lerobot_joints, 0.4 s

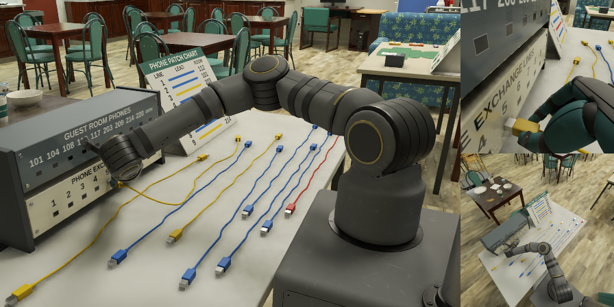R joints 33 80 66 87 52 -87 -8, 628 -42 876, 65 -8 -76, -12 -99 0, 4, tips 13 28 104, 13 52 105, 5 38 53. Torso joints 570. Base. Camera 39 632 1312, 38 -84 -39, -91 -41 0
{"j1.pos": 33.4, "j2.pos": 79.7, "j3.pos": 66.0, "j4.pos": 86.7, "j5.pos": 52.3, "j6.pos": -86.9, "j7.pos": -8.2, "grip.pos": 5, "thumb_x.pos": 13.2, "thumb_y.pos": 28.3, "thumb_z.pos": 104.1, "index_x.pos": 12.8, "index_y.pos": 52.3, "index_z.pos": 105.5, "middle_x.pos": 5.4, "middle_y.pos": 37.7, "middle_z.pos": 52.8, "t1.pos": 569.7, "forward.pos": 0.0, "left.pos": 0.0, "turn_left.pos": 0.0}

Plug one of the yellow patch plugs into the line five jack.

{"j1.pos": 33.0, "j2.pos": 79.9, "j3.pos": 65.9, "j4.pos": 85.7, "j5.pos": 52.3, "j6.pos": -86.4, "j7.pos": -8.6, "grip.pos": 0, "thumb_x.pos": 15.0, "thumb_y.pos": 37.9, "thumb_z.pos": 101.2, "index_x.pos": 13.8, "index_y.pos": 43.6, "index_z.pos": 103.2, "middle_x.pos": 5.4, "middle_y.pos": 37.7, "middle_z.pos": 52.7, "t1.pos": 569.8, "forward.pos": 0.2, "left.pos": 0.3, "turn_left.pos": 0.0}
